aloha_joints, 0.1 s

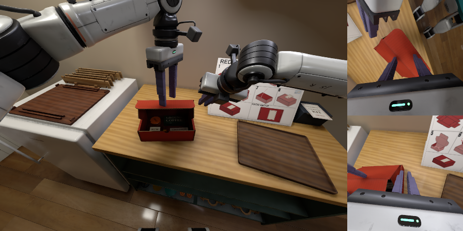R joints 99 44 -87 117 -112 77 85, 537 -124 169, 58 14 -80, -9 -97 -23, 14. L joints 107 5 -87 60 107 -106 118, 501 20 214, -9 1 -100, -87 48 8, 57. Torso joints 284. Base. Head 0 43. Camera 152 0 458, 73 0 -69, 0 -100 0
[1.874, 0.094, -1.520, 1.041, 1.871, -1.845, 2.065, 0.45, 1.729, 0.767, -1.525, 2.041, -1.958, 1.339, 1.489, 0.11, 0.284, 0.000, 0.000, 0.000, -0.001, 0.759]

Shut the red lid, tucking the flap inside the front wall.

[1.875, 0.094, -1.521, 1.043, 1.870, -1.844, 2.064, 0.45, 1.674, 0.778, -1.478, 1.858, -1.792, 1.220, 1.273, 0.11, 0.284, 0.000, 0.000, 0.000, -0.001, 0.759]
